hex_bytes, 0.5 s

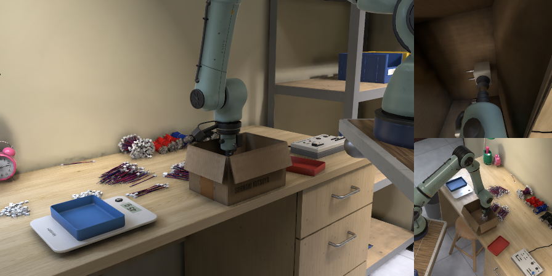R 52 338 1026, 0 100 0, -69 0 72, 40. Camera 382, 0 24 97, 100 1 0

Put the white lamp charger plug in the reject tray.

80980582680380080E000
